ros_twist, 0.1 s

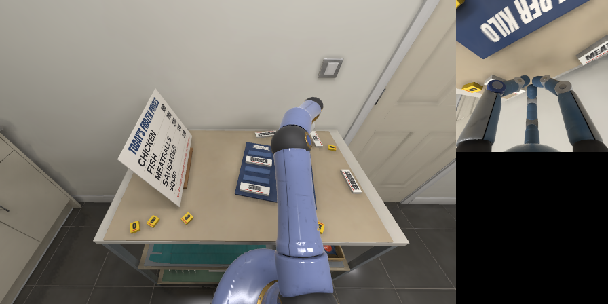R 747 -198 71, 41 -16 -90, 86 39 33, 5, tips 0 -13 146, 8 4 146, -8 5 146. Base. Camera 21 152 681, 70 1 -71, 1 -100 0

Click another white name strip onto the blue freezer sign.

twist: {linear: {x: 0.110, y: -0.034, z: 0.003}, angular: {x: -0.45, y: 0.00, z: 0.72}}
gripper: {position: 0.008}
thumb: {thumb_x: 0.000, thumb_y: 0.000, thumb_z: 0.000}
index: {index_x: 0.000, index_y: 0.000, index_z: 0.000}
middle: {middle_x: 0.000, middle_y: 0.000, middle_z: 0.000}
cmd_vel: {linear: {x: 0.000, y: 0.000}, angular: {z: 0.00}}
